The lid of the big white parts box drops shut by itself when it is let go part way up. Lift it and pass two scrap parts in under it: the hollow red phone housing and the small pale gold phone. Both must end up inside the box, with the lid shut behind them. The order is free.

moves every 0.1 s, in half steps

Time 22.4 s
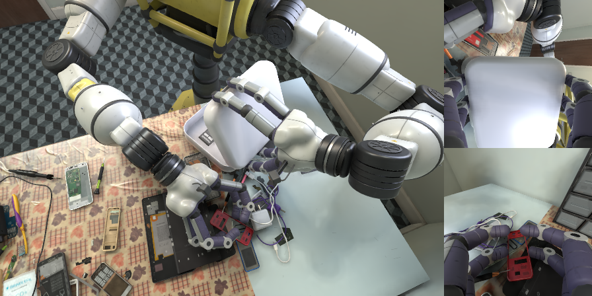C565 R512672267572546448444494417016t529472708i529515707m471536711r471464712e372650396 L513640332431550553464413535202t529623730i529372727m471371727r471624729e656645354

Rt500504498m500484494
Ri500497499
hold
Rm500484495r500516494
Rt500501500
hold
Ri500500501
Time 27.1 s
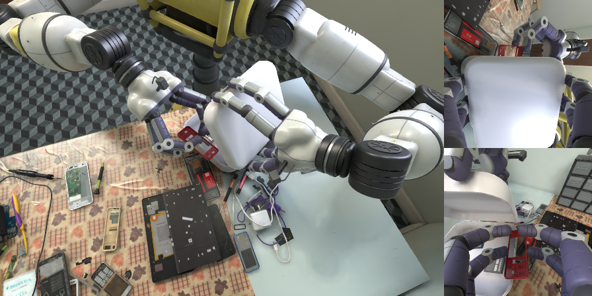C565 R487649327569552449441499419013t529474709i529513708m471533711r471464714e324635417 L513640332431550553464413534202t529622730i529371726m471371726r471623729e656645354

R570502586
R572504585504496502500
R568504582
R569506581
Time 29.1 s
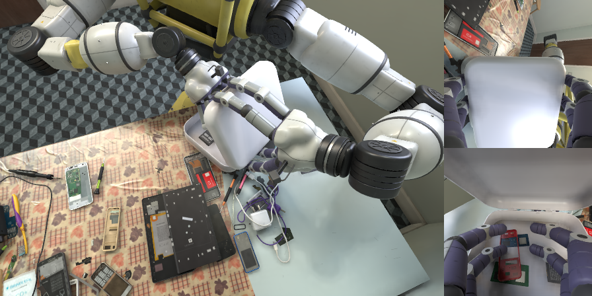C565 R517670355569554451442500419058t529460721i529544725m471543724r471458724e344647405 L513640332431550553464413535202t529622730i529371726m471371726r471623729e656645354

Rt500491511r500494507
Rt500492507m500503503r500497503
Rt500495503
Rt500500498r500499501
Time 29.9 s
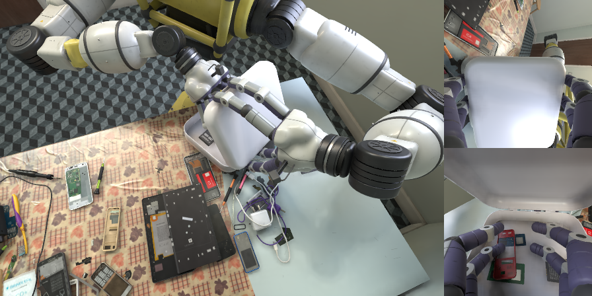C565 R517669355568554451442500419065t529454727i529546727m471544728r471453729e344646405 L513640332431550553464413535202t529622730i529371726m471371726r471623729e656645354

R499500498m500506502
R500498500
R500494500
R502488499
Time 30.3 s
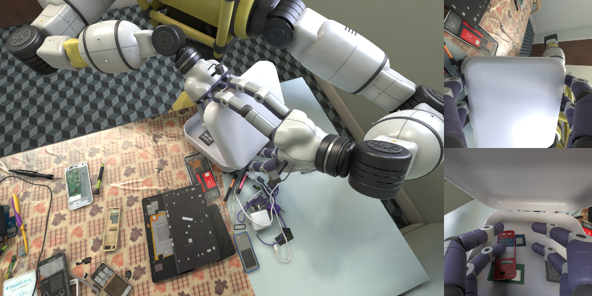C565 R517668355568554451442500419065t529454727i529546727m471549729r471455728e344646405 L513640332431550553464413535202t529622730i529371726m471371726r471623729e656645354

R498480501m500498499
R492466505m500497499
R482452509m500497499
R472438511m500498499e477448508
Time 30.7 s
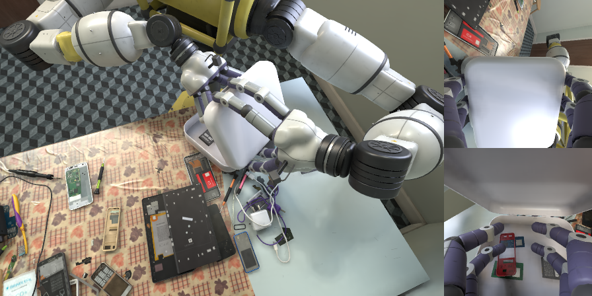C565 R515660357568554451442500419065t529454727i529546727m471546728r471455728e343641406 L513640332431550553464413535202t529622730i529371726m471371726r471623729e656646354

R459432507501502502500t500503496i500494490m500494490r500505490
R441442486501506502500t500505490
R422464460501508502500t500505490i500496490m500496490r500504490
R413482442500510500500i500498494m500497493r500503493
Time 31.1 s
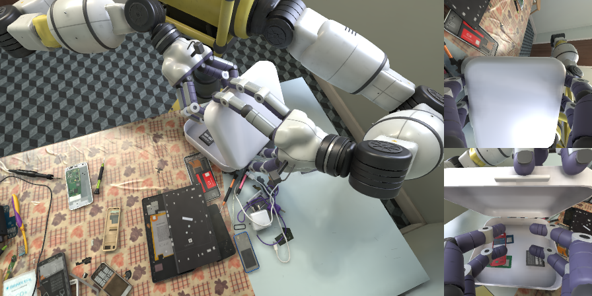C565 R501650352565555448438500422053t529460717i529539716m471539716r471461716e334632410 L513640332431549553464413534202t529622730i529371726m471371726r471623729e656646354

R409492437502512499500t500501497i500499496m500498495r500502495
R411498436503512501500t500501497
R409498433501514502500t500502500i500499500
R413498435501514502500t500501504i500495498m500496498r500504498
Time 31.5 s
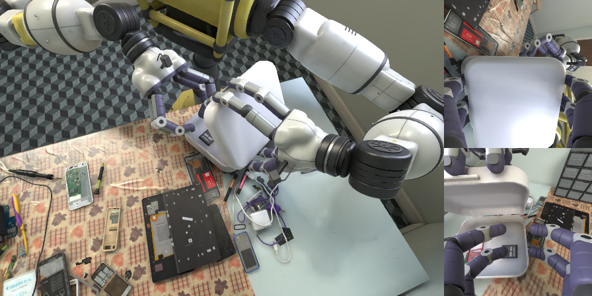C565 R481649338561556443432501427050t529462716i529537713m471537713r471463713e322632418 L513640332431550553464413535202t529622730i529371726m471371726r471623729e656646354

R413496435501514502500t500501500i500500499m500500499r500499500
R413498432500516504500t500500497m500501500r500499500e467486526
R417500430499516503500t500500496e472488523
R422504424499518503500t500500498
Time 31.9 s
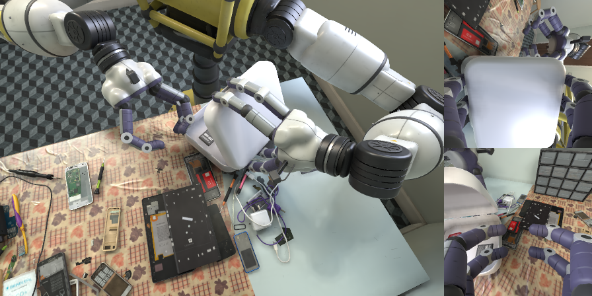C565 R462649323554557438424501435049t529462714i529537712m471537712r471463712e314631424 L513640332431550553464413535202t529622730i529371726m471371726r471623729e656646354

R429508420501522502500 Lt500474508m500531511r500459511
R437510414498524501500t500500499
R442514411498524501500
R446516409498526501500
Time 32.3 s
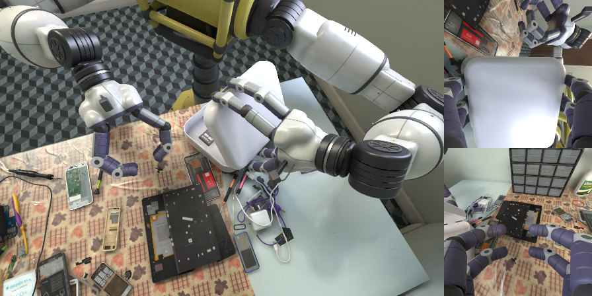C565 R448651304544558431415501447049t529462713i529538712m471537712r471463712e315632424 L513640332431550553464413535202t529622730i529371726m471370726r471623729e656646354

R447516408498526501500
R447516408498526501500
R445518407497526502500
R447516411497526502500
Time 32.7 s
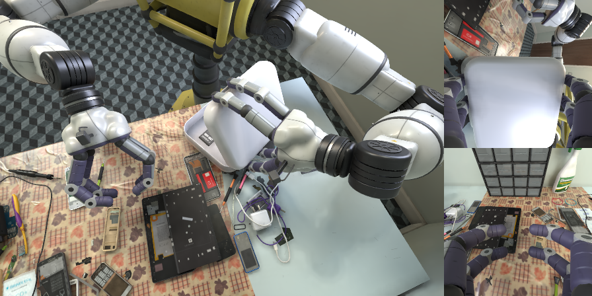C565 R435655284531558425407501462049t529462712i529538712m471537712r471462712e320633420 L513640332431550553464413535202t529622730i529371726m471370726r471623729e656645354

R447516408497526502500
R448516409496526500500
R453514416496524500500
R462510434497520502500
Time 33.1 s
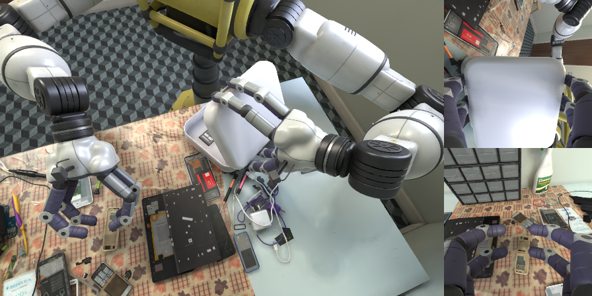C565 R424658264518558421402501478049t529462712i529538712m471538712r471462712e327634414 L513640332431550553464413535202t529622730i529371726m471370726r471623729e656645354

R474508453497514502500
R489504476
hold
R501500502
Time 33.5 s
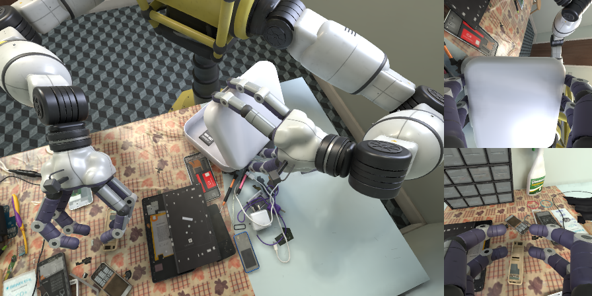C565 R421659260514558420402500482049t529462712i529538712m471538712r471462712e330634412 L513640332431550553464413535202t529622730i529371726m471370726r471623729e656646354

R500500500498502501500
R500504500
R502518503500504500500
R503536505500506500500
